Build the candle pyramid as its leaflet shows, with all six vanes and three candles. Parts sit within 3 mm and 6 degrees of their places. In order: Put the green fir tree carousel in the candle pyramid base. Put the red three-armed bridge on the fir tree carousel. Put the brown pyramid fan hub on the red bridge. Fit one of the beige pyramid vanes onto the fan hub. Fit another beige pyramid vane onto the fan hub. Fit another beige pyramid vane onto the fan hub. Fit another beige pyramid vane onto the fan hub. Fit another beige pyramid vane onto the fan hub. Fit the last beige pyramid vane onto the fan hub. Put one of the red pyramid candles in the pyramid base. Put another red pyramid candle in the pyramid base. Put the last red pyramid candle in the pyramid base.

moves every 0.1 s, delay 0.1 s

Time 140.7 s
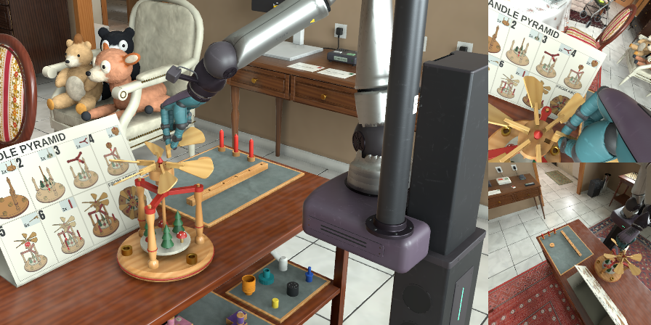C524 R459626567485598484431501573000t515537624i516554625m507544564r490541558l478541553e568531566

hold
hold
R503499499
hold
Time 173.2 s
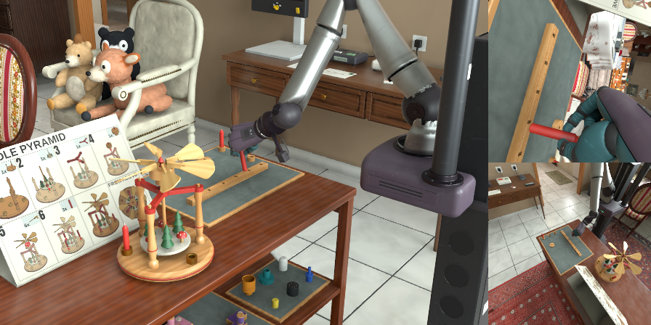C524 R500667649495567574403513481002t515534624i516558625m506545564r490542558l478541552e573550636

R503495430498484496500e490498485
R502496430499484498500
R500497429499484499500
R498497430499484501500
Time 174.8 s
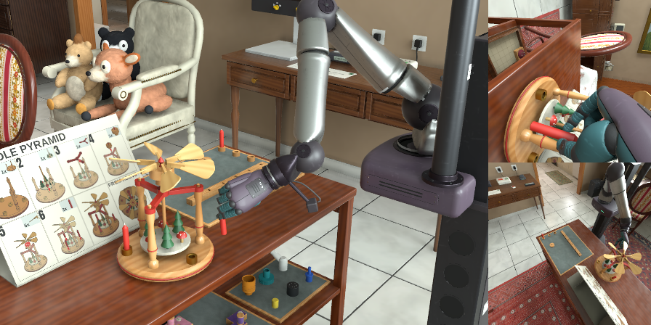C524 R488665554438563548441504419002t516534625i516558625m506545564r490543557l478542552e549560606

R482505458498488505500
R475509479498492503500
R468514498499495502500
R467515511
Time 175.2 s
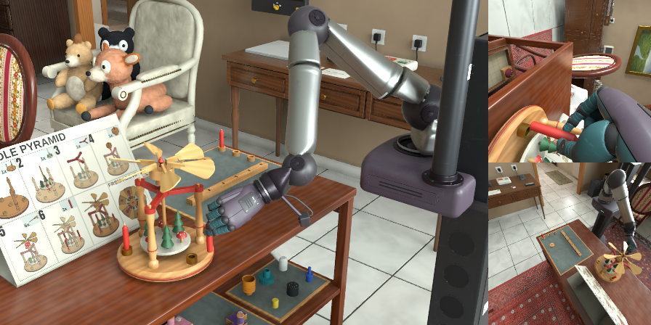C524 R481667540430560538452500412002t516534625i516558625m506545564r490543557l478542552e543567601

R473513514
R483508510e494515519
Re496511516
hold
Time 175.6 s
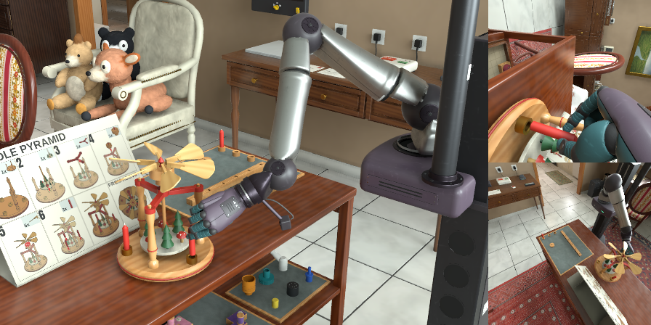C524 R472671544429560537453499412002t516534625i516558625m506545564r490543557l478542552e541571604

hold
Rt500507498
hold
hold
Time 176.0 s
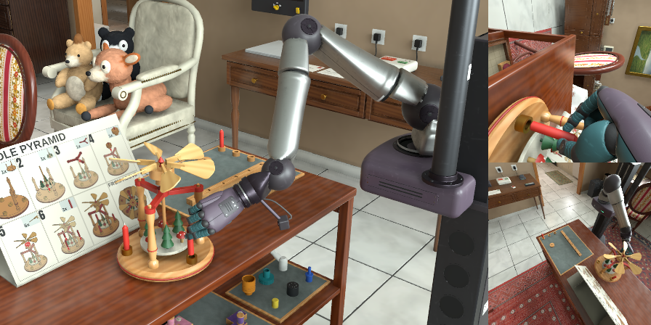C524 R471671545429560537453499412002t516534625i516558625m506545564r490543557l478542552e540572605

R501501499501499499500
R501501499502498499500
R501501499503497498500
R502501499503497498500
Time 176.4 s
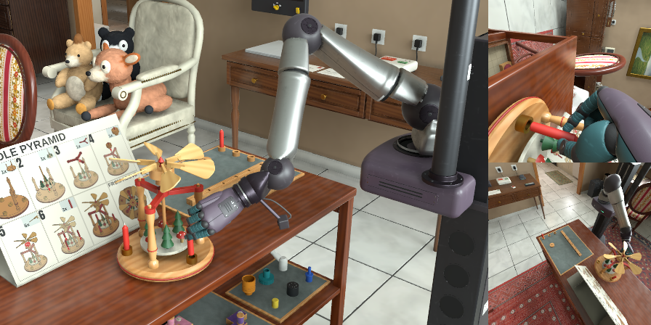C524 R471671544429560537454501411002t515534625i516558625m506545564r490543557l478542552e540572605

R502503499
R502505499
R501508499
R501510499
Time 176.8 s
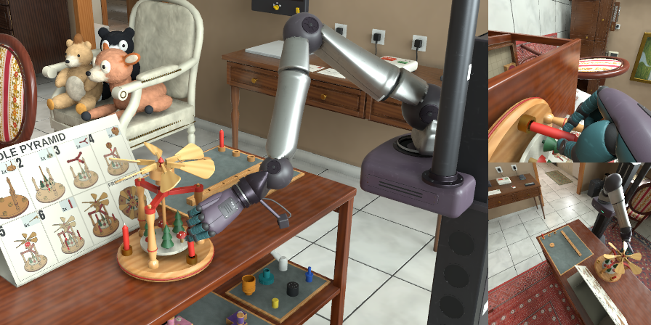C524 R471673544429560537456504410002t515534625i516558625m506545564r490543557l478542552e541571604

R501511499
R502510500
hold
hold
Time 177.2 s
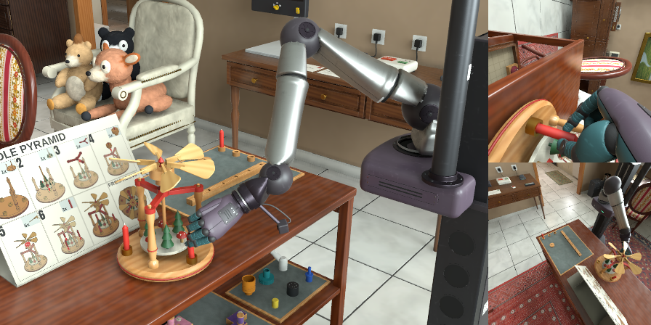C524 R471676544429561537456504410002t515534625i516558625m506545564r490543557l478542552e539574604

hold
hold
Rt500504499i500496499
Rt501500500i500499500
Rt500498500i500502500
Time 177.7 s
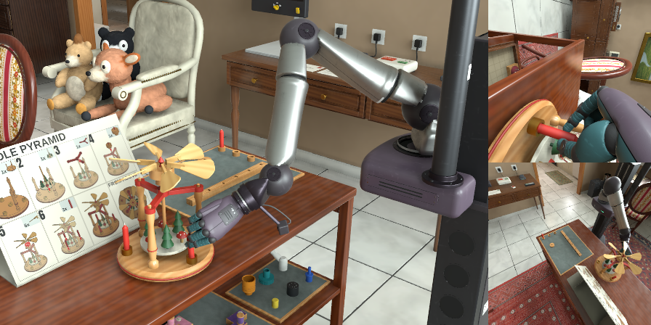C524 R471676544429560537456504410003t515534625i516559626m506545564r490543557l478542552e539574604

Rt500496500i500504500
Rt500491500i500510500m500500502r500500502l500500502
Ri499508500m500499505r500500503l500498504
Rt500495500m500500504r500500504l500499503
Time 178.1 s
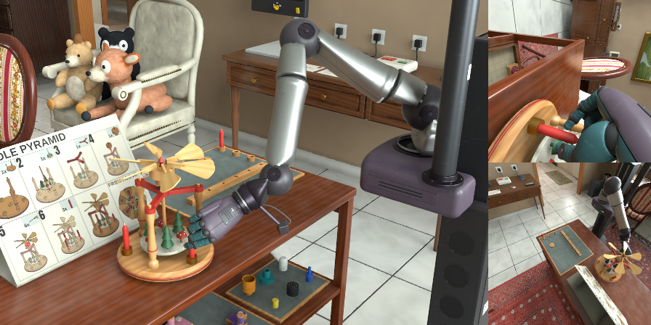C524 R471676544429561537456504410013t515527625i516566626m506545566r490542558l478541553e539574604

Rt500499500m500499506r500498506l501498503
Rm500499505r500498504l501499503
Rr500498503
R504499498m500500502r500500502l500500502
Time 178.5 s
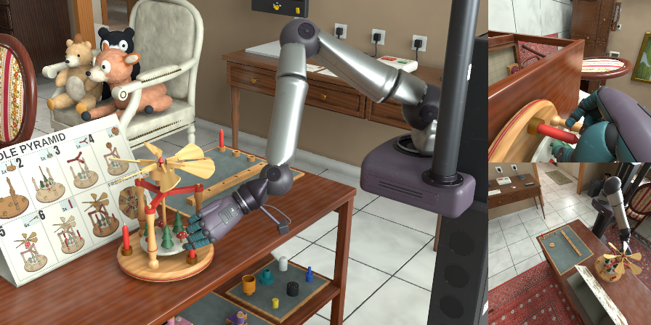C524 R471676544429561537456504410016t515525625i515569626m506543572r490540564l479539558e539574604

R509497495
R517490490l500500501
R527481485
R533475486499501499500e511481501
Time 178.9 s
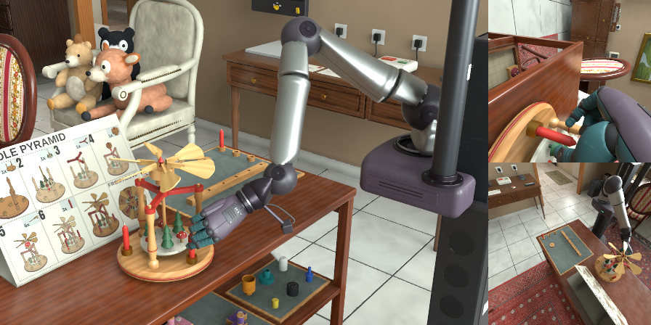C524 R475675543429561537456504410016t515525625i515569626m507543574r490541566l479539559e539573603

R533475492499503499500
R527480508497506497500
R521487525494510496500
R516494542492515494500
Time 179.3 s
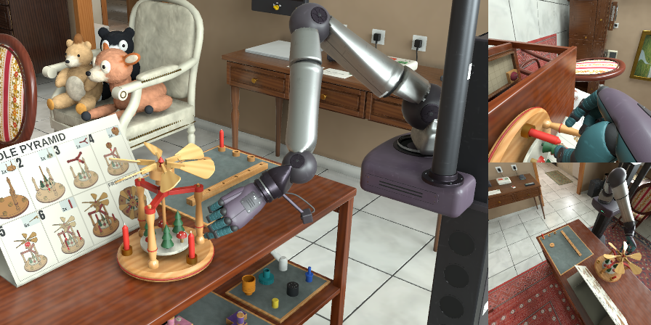C524 R485667542432563538453502412016t515525625i515569626m507543574r490541566l479539559e544565601

R514498553490518493500e516491544
R512500559489519493500
R512500562488519494500
R512501562487519495500
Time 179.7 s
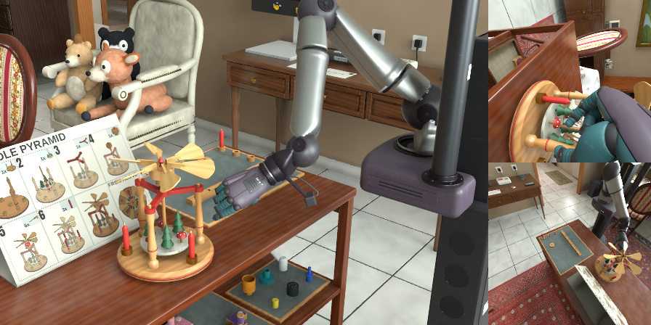C524 R489666560446573542436497423016t515525625i515569626m507543574r490541566l479539559e550560612

R512501562487520495500e525496550
R513501562487520496500e526499550
R513501562487520497500e529500549
R513501563487519498500e532501548
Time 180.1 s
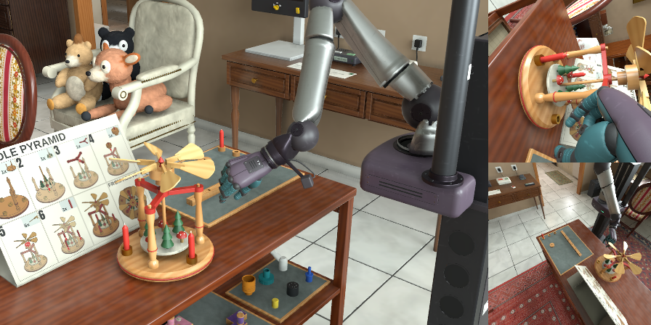C524 R493666581460582541420490441016t515525625i515569626m507543574r490541566l479539559e558557627

R513501563487519498500e534503547
R512501563486519499500e536505546
R512502563486520500500e537508544
R511502563486520501500e538510541
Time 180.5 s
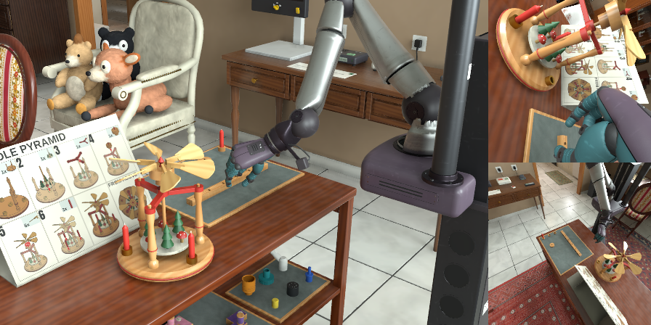C524 R497667603470589535409484462016t515525625i515569626m507543574r490541566l479539559e570556641

R511502563487519501500e538511538
R510501563486519501500e538511534
R508501563486519501500e536511530
R506501563486519501500e533512526
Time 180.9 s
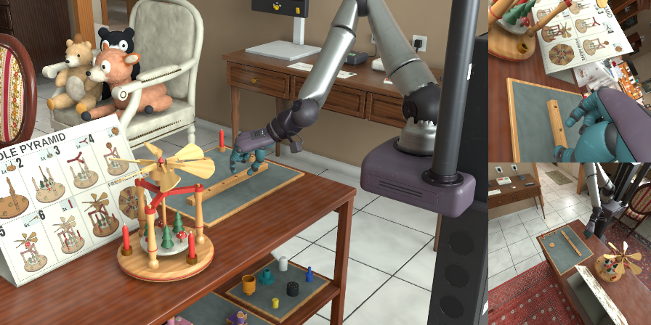C524 R500668624477594526403479487016t515525625i515569626m507543574r490541566l479539559e584557653

R505501562486519500500e528512521
R504502562486519500500
R502501562485519500500
R501502562485519500500
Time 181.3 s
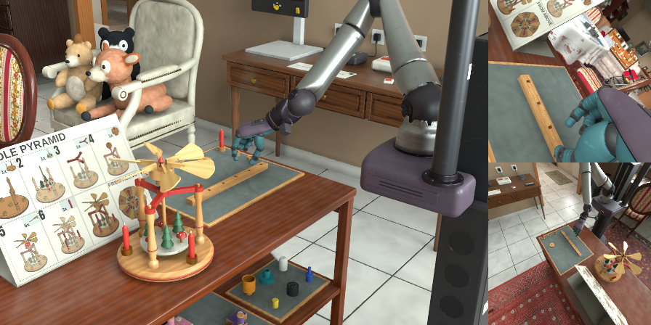C524 R501668645481597515403480513016t515525625i515569626m507543574r490541566l479539559e597559661

R500501561485518500500
R499502560485518501500
R499501560485518502500
R500502559485518503500
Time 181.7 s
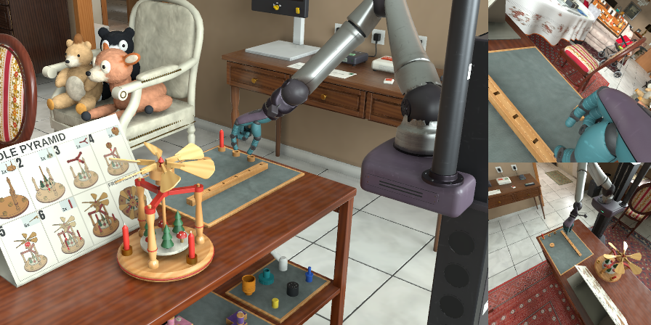C524 R501669666483599500408484537016t515525625i515569626m507543574r490541566l479539559e602559662

R500503559485518503500
R500504559485518504500
R500504558485518505500
R501504558485518507500
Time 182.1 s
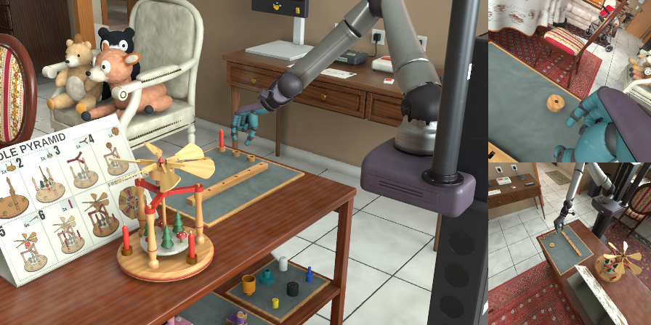C524 R499669686478597486419490557016t515525625i515569626m507543574r490541566l479539559e601560662

R501503558486518507500
R502503559487518508500
R501503558488518509500e460524505
R501504556488518510500e463530509
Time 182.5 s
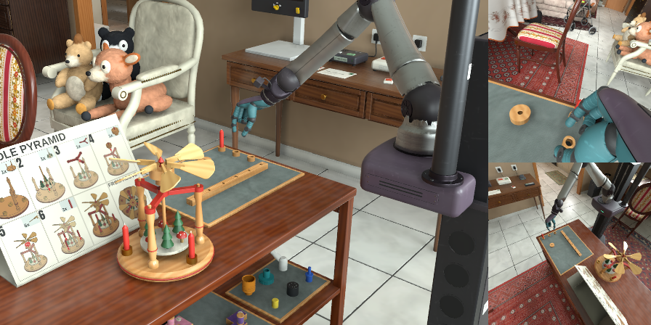C524 R498670706467591476433495574016t515525625i515569626m507543574r490541566l479539559e596563663

R500504555489518510500e466534511
R497509545490516509500
R492515532493513507500
R488518516495509505500
